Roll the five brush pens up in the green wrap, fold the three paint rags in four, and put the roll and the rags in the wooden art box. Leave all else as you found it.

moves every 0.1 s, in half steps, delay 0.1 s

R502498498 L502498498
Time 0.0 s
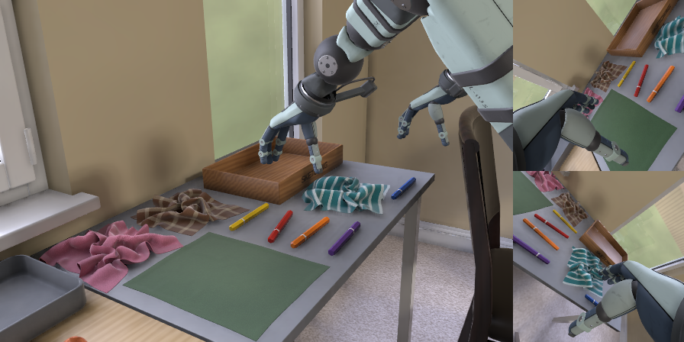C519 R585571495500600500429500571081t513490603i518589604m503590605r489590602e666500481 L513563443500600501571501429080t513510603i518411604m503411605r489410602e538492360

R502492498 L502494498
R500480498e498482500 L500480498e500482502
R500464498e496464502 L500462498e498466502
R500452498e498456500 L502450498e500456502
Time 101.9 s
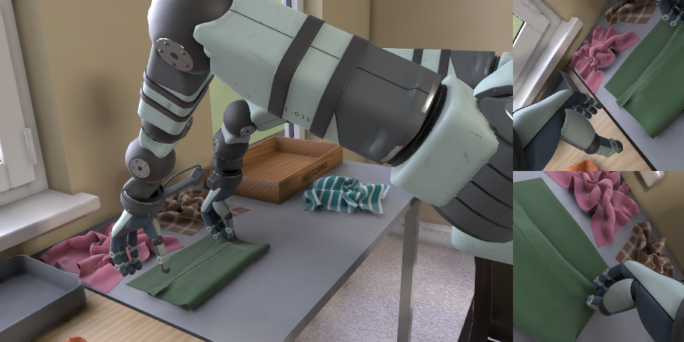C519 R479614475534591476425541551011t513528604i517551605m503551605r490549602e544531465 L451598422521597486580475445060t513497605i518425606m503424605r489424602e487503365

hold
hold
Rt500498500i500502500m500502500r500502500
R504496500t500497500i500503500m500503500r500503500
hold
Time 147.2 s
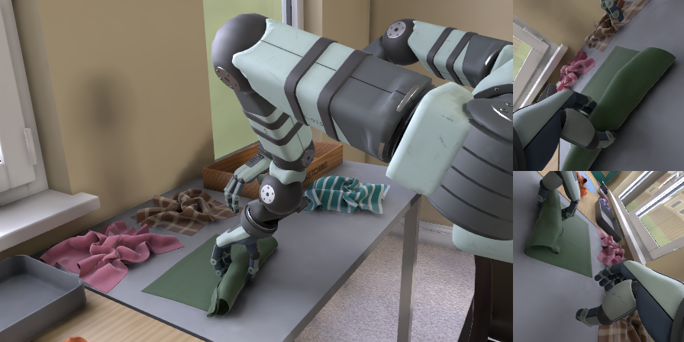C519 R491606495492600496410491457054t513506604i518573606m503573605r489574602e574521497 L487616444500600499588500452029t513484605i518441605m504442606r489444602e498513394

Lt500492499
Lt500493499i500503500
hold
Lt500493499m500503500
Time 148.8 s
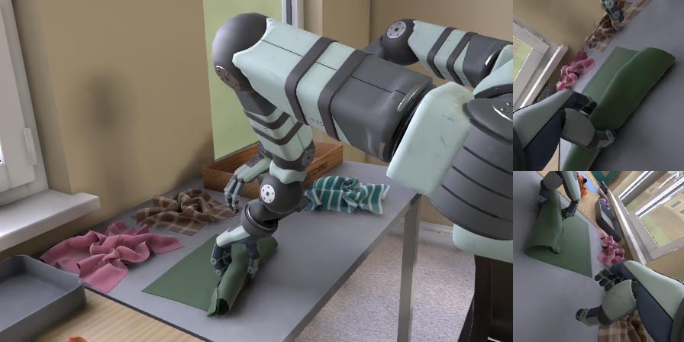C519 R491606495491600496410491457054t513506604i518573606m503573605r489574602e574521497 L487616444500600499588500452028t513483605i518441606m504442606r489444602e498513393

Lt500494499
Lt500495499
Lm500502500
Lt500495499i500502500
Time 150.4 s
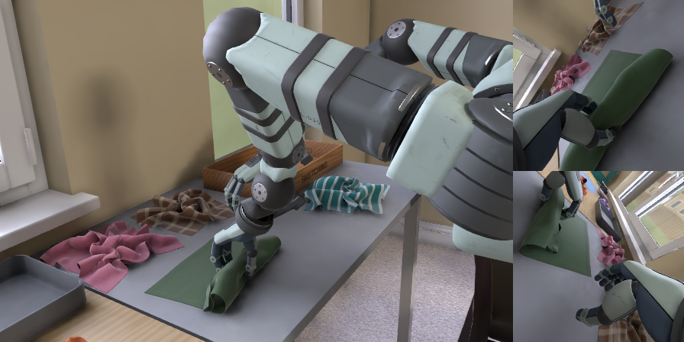C519 R491606495491600496410491457054t513506604i518573606m503573605r489574602e574521497 L487615444503600497582496443023t513480605i518443605m503444605r490447602e496512390

L502504496496508496500t500493498m500502500
L502506496496506496500i500504499m500502500r500501500
L502506496498504496500t500496499
Lt500495499i500505499
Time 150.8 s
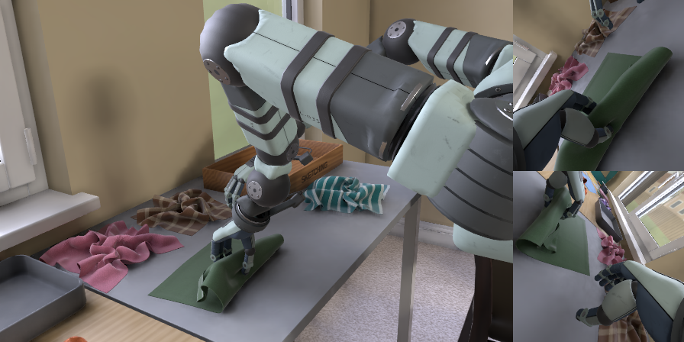C519 R491606495491600496410491457054t513506604i518573606m503573605r489574602e574521497 L487614444506600495579493439016t513474603i518445605m503446605r490449602e495511388

Lt501494499m500502500
Lt501492498i500506499m500502499r500501500
hold
hold
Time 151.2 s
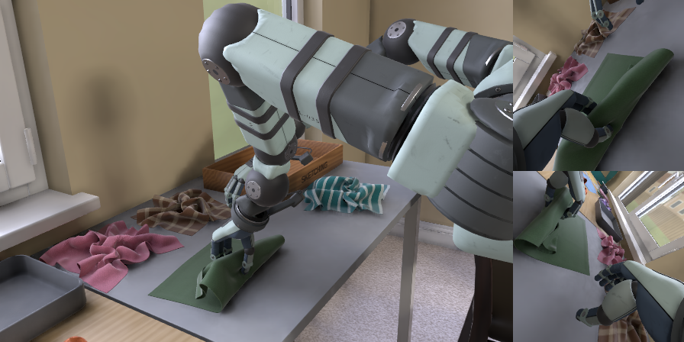C519 R491606495491600496410491457054t513506604i518573606m503573605r489574602e574521497 L486614444506600496579492439014t513473603i518446605m503448604r490450602e495511388

Lt500493498
Lm500501500
hold
hold
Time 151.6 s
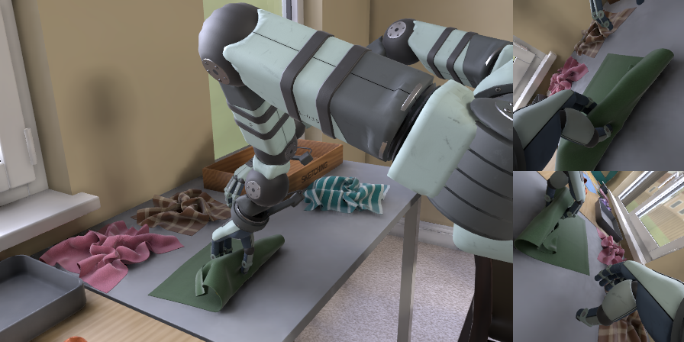C519 R491606495491600496410491457054t513506604i518573606m503573605r489574602e574521497 L486614444506600496579493439013t513473603i518446605m503448604r490450602e495511388

hold
hold
hold
hold
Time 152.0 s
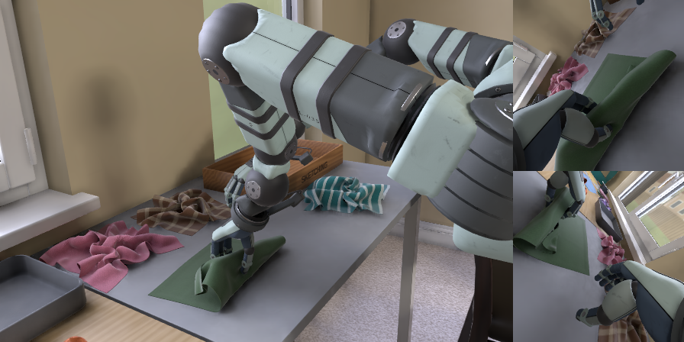C519 R491606495491600496410491457054t513506604i518573606m503573605r489574602e574521497 L486614444506600496579493439012t513473603i518447605m503448604r490450602e494511388

hold
hold
hold
hold
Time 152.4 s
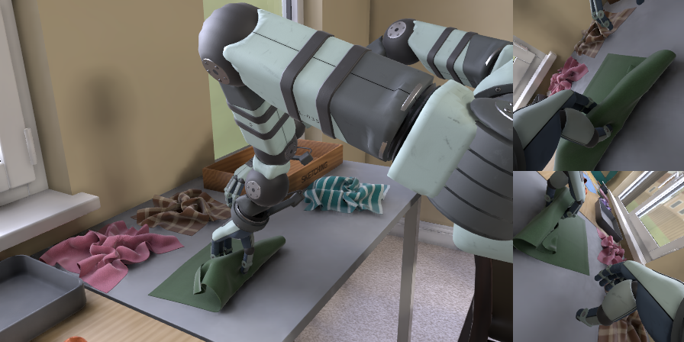C519 R491606495491600496410491457054t513506604i518573606m503573605r489574602e574521497 L486614444506600496579493439012t513473603i518447605m503448604r490450602e494511388

hold
hold
hold
hold
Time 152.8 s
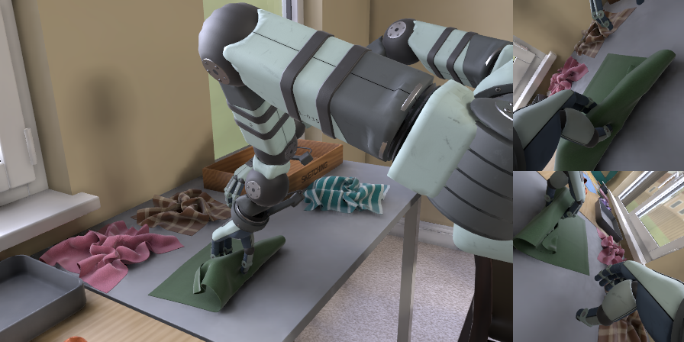C519 R491606495491600496410491457054t513506604i518573606m503573605r489574602e574521497 L486614444506600496579493439012t513473603i518447605m503448604r490450602e494511388

hold
hold
hold
hold
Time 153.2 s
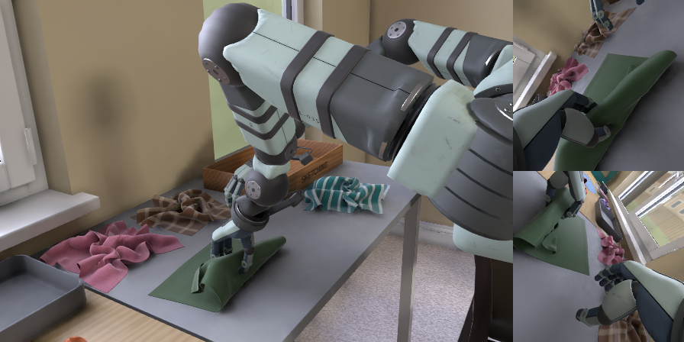C519 R491606495491600496410491457054t513506604i518573606m503573605r489574602e574521497 L486614444506600496579493439012t513473603i518447605m503448604r490450602e494511388

hold
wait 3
L502508494496498496500
L500506496494498494500
L500504496492496490500
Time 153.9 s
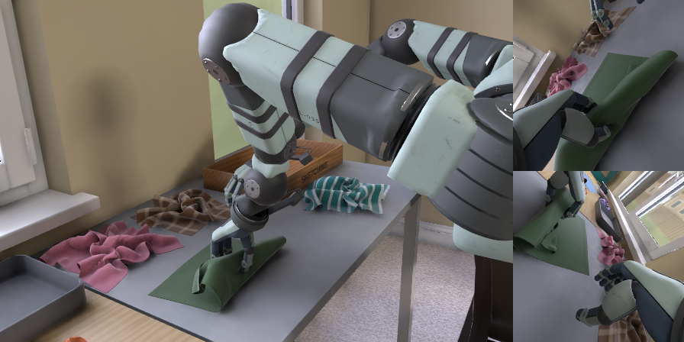C519 R491606495491600496410491457054t513506604i518573606m503573605r489574602e574521497 L486614444508600494579491440012t513473603i518447605m503448604r490450602e494511388

L500502496490494488500
L498500498490494486500
L500498498490494484500m500501500r500501500
L498498498490494484500t501493498i499504499
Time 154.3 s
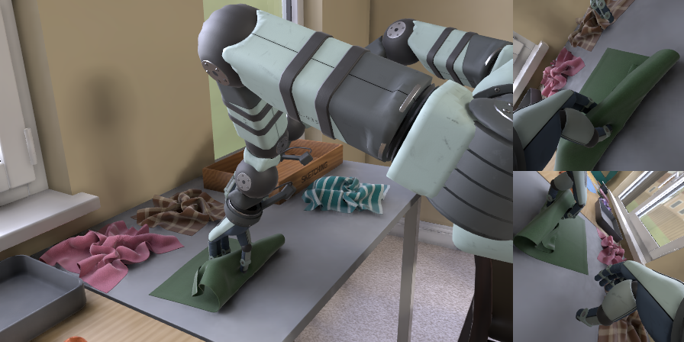C519 R491606495492600496410491457054t513506604i518573606m503573605r489574602e574521497 L486613444517598488580479444011t513472603i518447605m503448604r490450602e494511388

L498498500490496484500
L498496500490496484500m500501500
L496496500490496486500i500504499
L496496502490496486500m500501500
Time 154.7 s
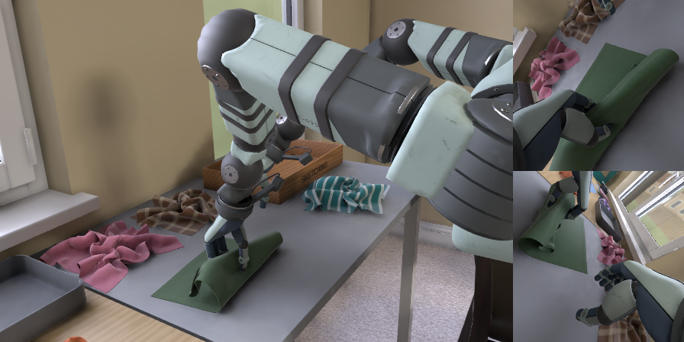C519 R491606495492600496410491457054t513506604i518573606m503573605r489574602e574521497 L486613444529594481578465449009t513471603i517448604m503449604r490451602e494512389

L496496502490496484500m500501500r500501500
L496498500490496484500t501495499i500503500
L496498500490496484500m500501500
L496498500492496484500t500497500r500501500
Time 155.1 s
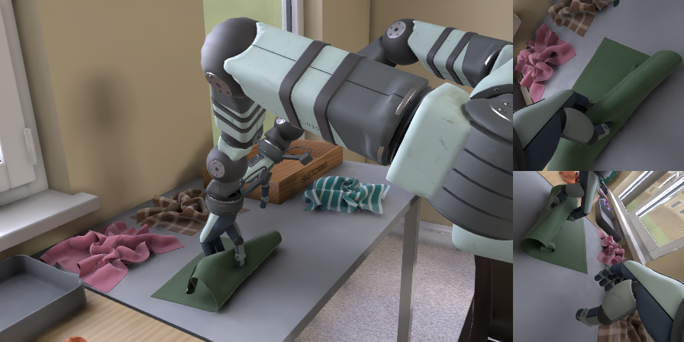C519 R491606495492600496410491457054t513506604i518573606m503573605r489574602e574521497 L485612445541588475575452454006t513469602i517450604m503450604r490452602e495514391

L496500500492496484500t500498500
L496500500492496484500t500499500i500501499r500501500
L494502500490496484500t500500501i500501500r500501500
L494502500489498482500t500501501i500500501m500499501
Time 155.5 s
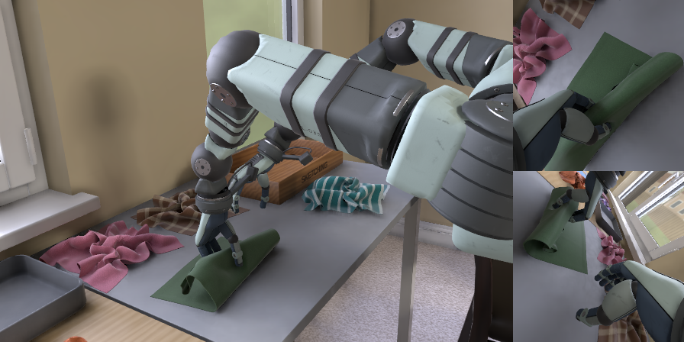C519 R491606495492600496410491457054t513506604i518573606m503573605r489574602e574521497 L484612445552580471570440460006t513469603i517450604m503451604r490453602e496518393

L496502502489498482500t500502501i500499501r500501500
L496502502492498484500m500500501r500502500
L496502500492498484500
L496504498492498486500
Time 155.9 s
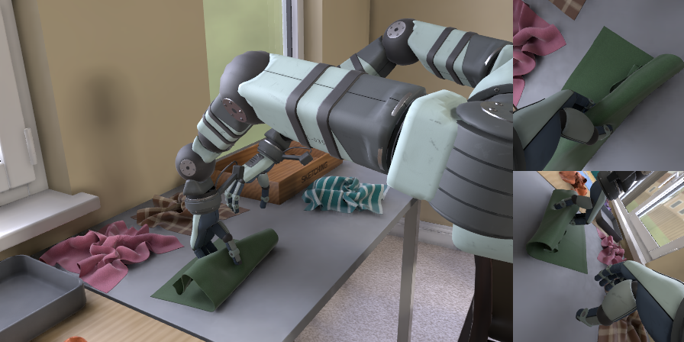C519 R491606495492600496410491457054t513506604i518573606m503573605r489574602e574521497 L483612446562570466562429466009t513473604i517451604m503450605r490454602e499525399

L498502498494498488500
L500500498496498490500
L502500498496498494500
hold
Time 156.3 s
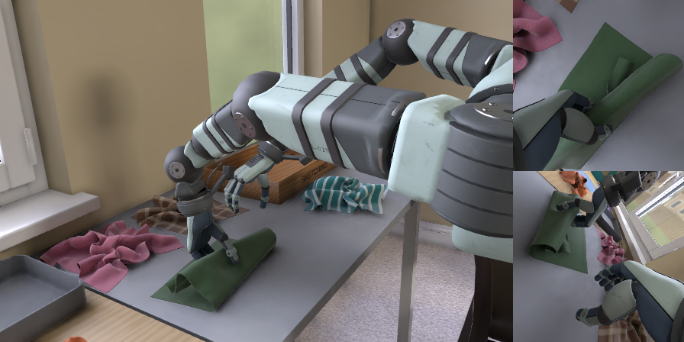C519 R491606495492600496410491457054t513506604i518573606m503573605r489574602e574521497 L483612446569563464556422471009t513473604i517451604m503451605r490455602e502531403

L502500496500500498500
L502500496
hold
hold
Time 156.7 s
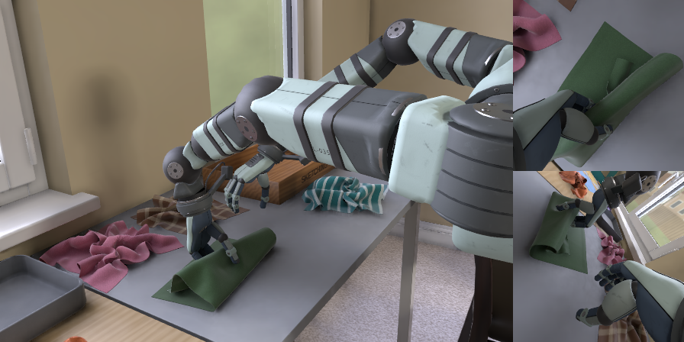C519 R491606495492600496410491457054t513506604i518573606m503573605r489574602e574521497 L483612446570562463555421471009t513473604i517451604m503451605r490455602e503533404

hold
hold
hold
hold
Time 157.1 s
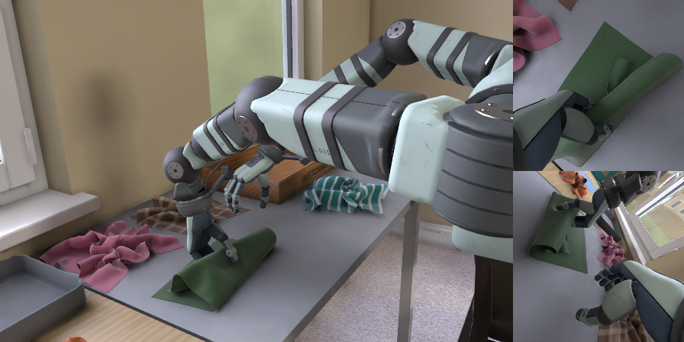C519 R491606495492600496410491457054t513506604i518573606m503573605r489574602e574521497 L483612446570562463555421471009t513473604i517451604m503451605r490455602e503533404

hold
hold
hold
hold
hold
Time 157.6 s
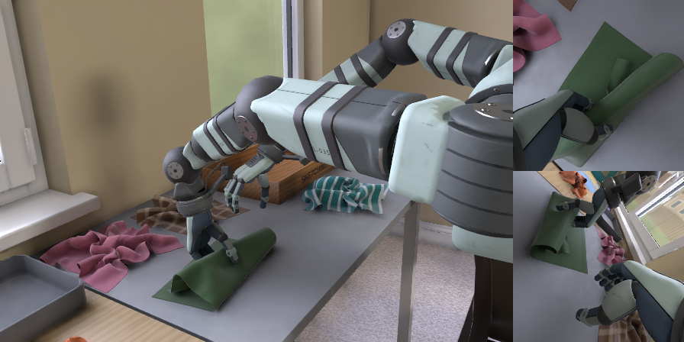C519 R491606495492600496410491457054t513506604i518573606m503573605r489574602e574521497 L483612446570562463555421471009t513473604i517451604m503451605r490455602e503533404

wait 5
L502500496502500506500t501500500
L502500496506500510500t500501500i500498501m500499500r500497500
L502498496508500514500t500504500i500494501m500494500r500491500
L502496496509500518500t500501500i500498500m500497500r500493500e481478483
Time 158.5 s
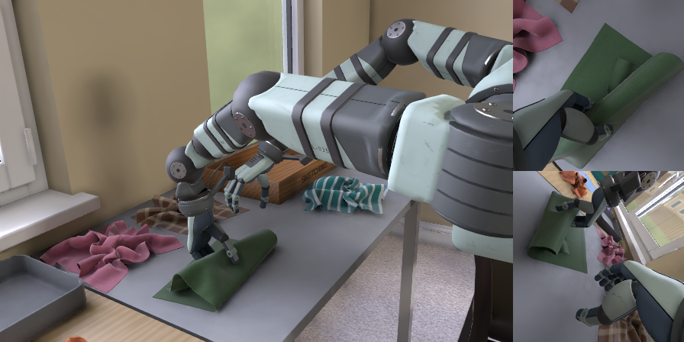C519 R491606495492600496410491457054t513506604i518573606m503573605r489574602e574521497 L483613447567565465558424470010t513473604i517450605m503451605r490454602e502531402

L502494496511500520500t500504500i500495500m500495500r500493500
L502494496511500520500t500501500i500498500m500499500
L500496498511500518500t500504500i500495500m500495500r500495500
L502498498511500518500t500501500i500499500m500498500r500498500
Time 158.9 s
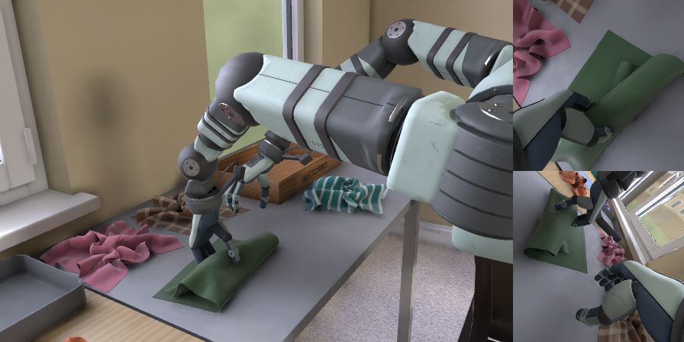C519 R491606495492600496410491457054t513506604i518573606m503573605r489574602e574521497 L482613447557576470568435465018t513476604i517445605m503445605r489446602e497524397

L502498498508500516500t500504500i500497500m500496500r500495500
L500496498506500514500t500501500i500499500m500499500r500498500
L500496498506500512500t500505500i500496500m500496500r500495500
L500498498506500512500t500501500i500499500m500499500r500499500
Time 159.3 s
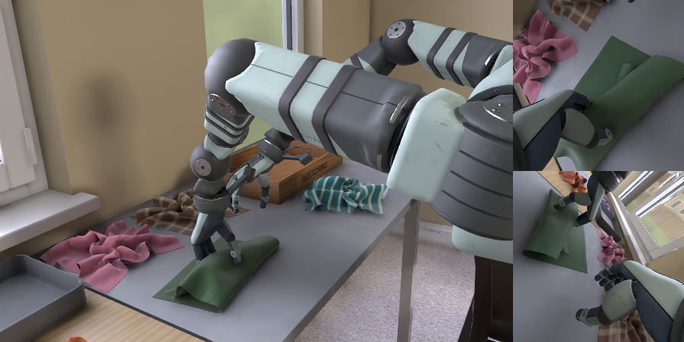C519 R491606495492600496410491457054t513506604i518573606m503573605r489574602e574521497 L482613447547584475575446461025t513479604i517442605m503442605r489441602e495520393

L498498500506500512500t500504500i500497500m500496500r500496500
L498498500506500510500t500501500i500499500m500499500r500499500
L500498500506500510500t500504500i500496500m500496500r500496500
L498498498506500510500t500501500i500499500m500499500r500499500
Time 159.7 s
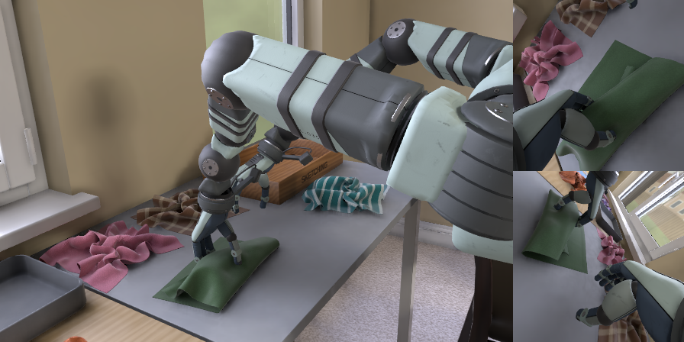C519 R491606495492600496410491457054t513506604i518573606m503573605r489574602e574521497 L481612448539590479579456458031t512482604i517438605m503439605r489438603e494518391

L498498498506500510500t500504500i500496500m500496500r500496500
L498498500506500510500t500501500i500499500m500499500r500499500
L498498500506500512500t500505500i500496500m500496500r500496500
L498496500506500512500t500501500i500499500m500499500r500499500
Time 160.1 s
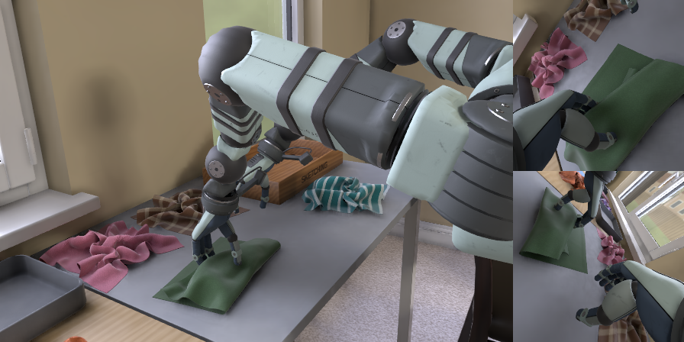C519 R491606495492600496410491457054t513506604i518573606m503573605r489574602e574521497 L481612448533593483582463457037t512485604i518435605m503436605r489435603e494517390

L498496500506502512500t500504500i500496500m500496500r500496500
L498496500506500514500t500501500i500499500m500499500r500499500
L498492498508500516500t500505500i500496500m500496500r500496500
L498486498510502516500t500501500i500499500m500499500r500499500
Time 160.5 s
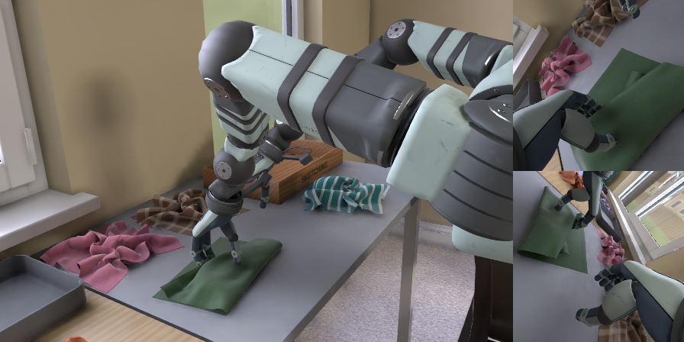C519 R491606495492600496410491457054t513506604i518573606m503573605r489574602e574521497 L480612449522597488586475455043t512488604i518432605m503433605r489432603e494514390

L496480498508502516500t501504500i500496500m500496500r500496500
L496480498508502514500t501501500i500499500m500499500r500499500
L496478496506504512500t500505500i500496500m500496500r500496500
L492474490506504510500t500507500i500494500m500493500r500494500e494488484
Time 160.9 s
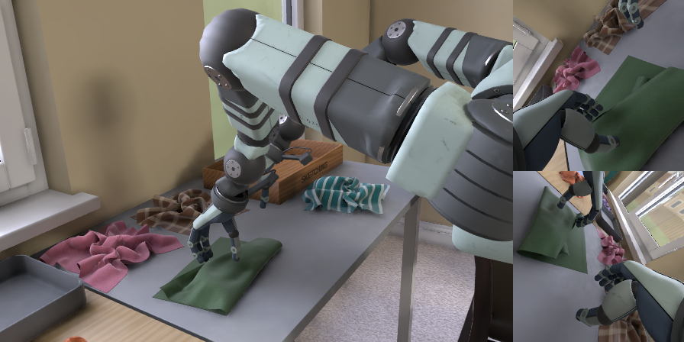C519 R491606495492600496410491457054t513506604i518573606m503573605r489574602e574521497 L478609449512599493587486453049t513491605i518429605m503430605r489429603e495512389

L481470477506510508500t500508500i500492500m500492500r500492500e483484467
L471466463504516508500e476476447
L460462449504520506500e474470429
L456460439504522506500e471472415
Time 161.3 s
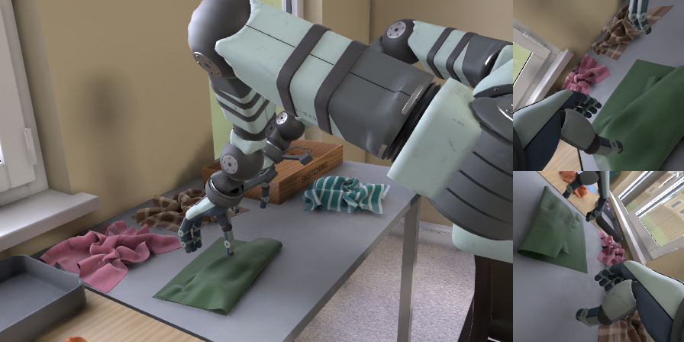C519 R491606495492600496410491457054t513506604i518573606m503573605r489574602e574521497 L474602445505600496584494446063t513499605i518422606m503422605r489422603e492507381

L456462439504524504500e473478409
L458466443504522504500
L467474453504518502500
L477480467502512500500
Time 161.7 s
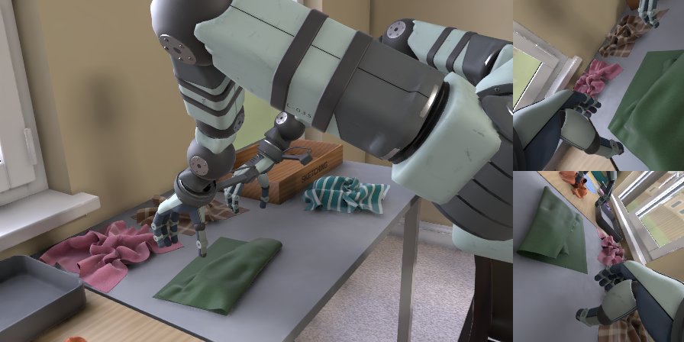C519 R491606495492600496410491457054t513506604i518573606m503573605r489574602e574521497 L464594432500600499573499432065t513500605i518421606m503422605r489421603e487501362

L487488482500506500500
hold
hold
hold
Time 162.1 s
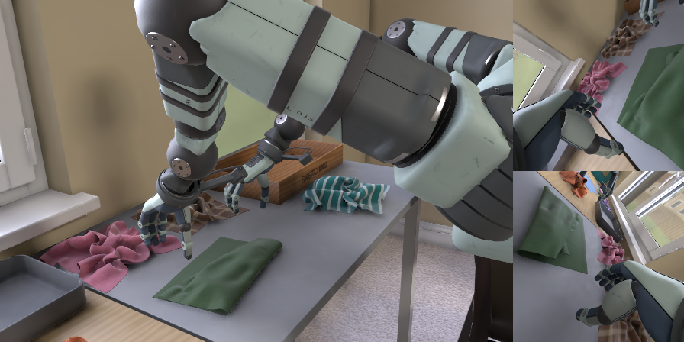C519 R491606495492600496410491457054t513506604i518573606m503573605r489574602e574521497 L461592428500600500569500428065t513500605i518421606m503422605r489421603e486500355

L518510491500492500500t500498500i500501500m500502500
L533522483500484500500t500495500i500504500m500505500r500504500
L547532479500480502500
L553540478500476502500t500495500i500504500m500505500r500505500
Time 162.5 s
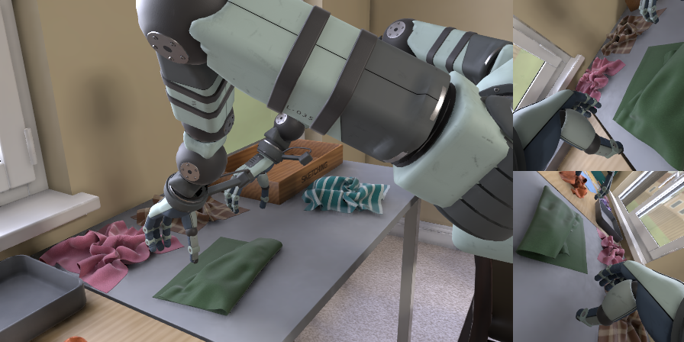C519 R491606495492600496410491457054t513506604i518573606m503573605r489574602e574521497 L464594426500600500573500432062t513498605i518423606m503423605r489421603e487500356

L553544476500474500500t500495500i500504500m500505500r500504500
L549542478500474500500i500504500m500505500r500504500
L538536485500480500500t500496500i500504500m500505500r500504500
L526530491500486500500t500496500i500504500m500504500r500505500
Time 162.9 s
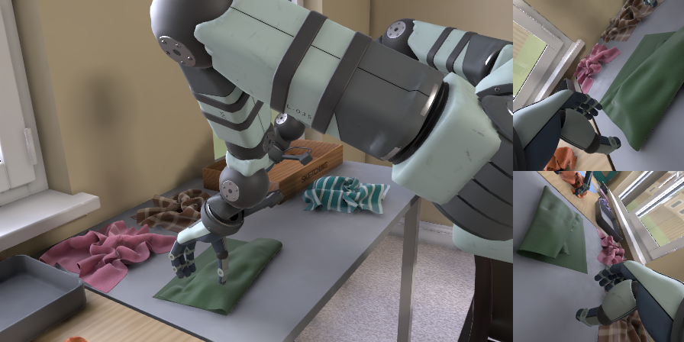C519 R491606495492600496410491457054t513506604i518573606m503573605r489574602e574521497 L475604422500600500585500447051t513492605i518428605m503430605r489427603e487502366

L516528494500492500500t500496500i500504500r500505500
L512526496500494500500t500498500i500501500r500504500
L508524496500494500500t500494499i500503499m500503499
L508522496500494500500t500498500i500503500m500501500r500502500
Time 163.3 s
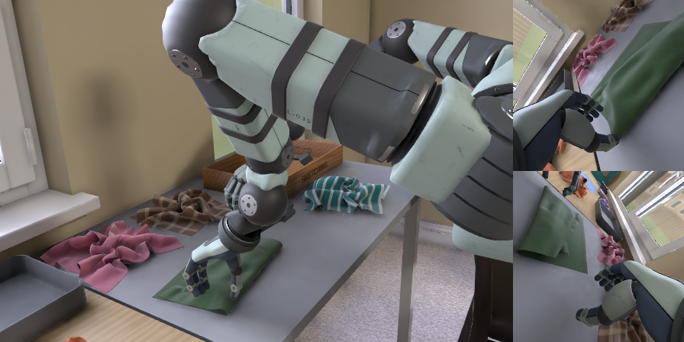C519 R491606495492600496410491457054t513506604i518573606m503573605r489574602e574521497 L479610421500600500589500454043t513488605i518432605m503433605r489433603e488507373

L508520498t500498500i500502500m500501500
L506516498500496500500t500495500i500504500m500502500
L504512498t500499500i500501500m500501500r500502500
L502508498t500501500r500500499
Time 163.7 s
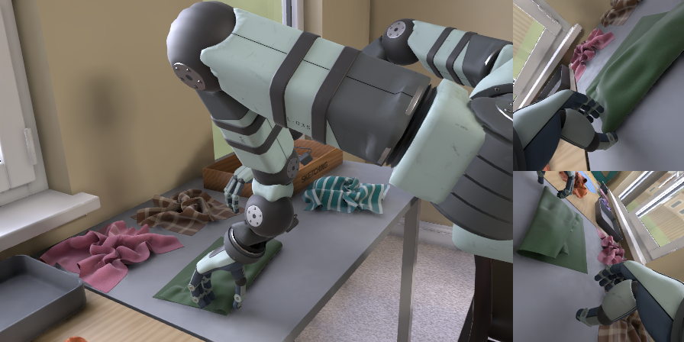C519 R491606495492600496410491457054t513506604i518573606m503573605r489574602e574521497 L481615420500600500590500457037t513485604i517435605m503435605r489434603e488510377

hold
hold
hold
Lt500499500i500501500r500503500
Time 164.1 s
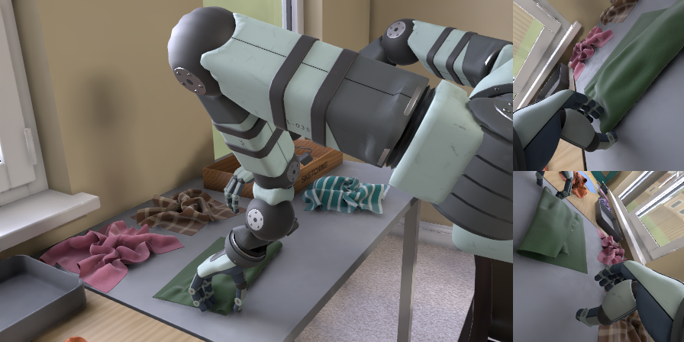C519 R491606495492600496410491457054t513506604i518573606m503573605r489574602e574521497 L481616420500600500590500457037t513485604i517436605m503436605r489435602e488511378

Lt500494500i500503500m500502500r500507500
Lt500499500i500501500m500501500r500500501
Li500501500r500502500
Lt500494499i500504500m500502500r500504500
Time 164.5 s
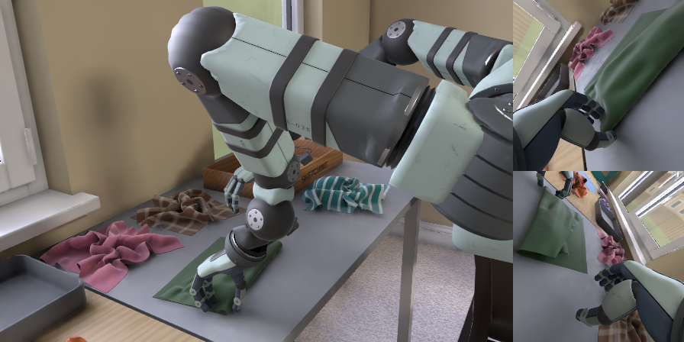C519 R491606495492600496410491457054t513506604i518573606m503573605r489574602e574521497 L481616420500600500590500457033t513483604i517437605m503437605r489438602e488511377

L502500498t500499500i500501500m500501500r500502500
Lt500498500i500501500m500501500r500502500
Lt500502500m500501500r500498500
Lt500500501i500502500r500501500
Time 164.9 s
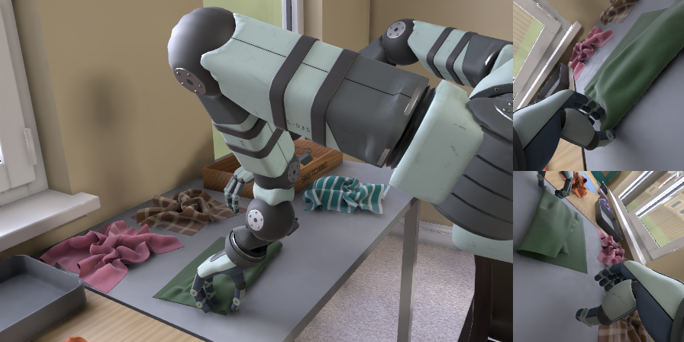C519 R491606495492600496410491457054t513506604i518573606m503573605r489574602e574521497 L481616420500600500590500457029t513481604i517439605m503438605r489441602e488511378

L502498498t500499500i500501500r500502500
Lt501492499i500504500m500502500r500504500
Lt500499500i500502500m500503500r500501500
Lt500497500m500501500r500502500
Lt500494499i500504499m500502500r500503500
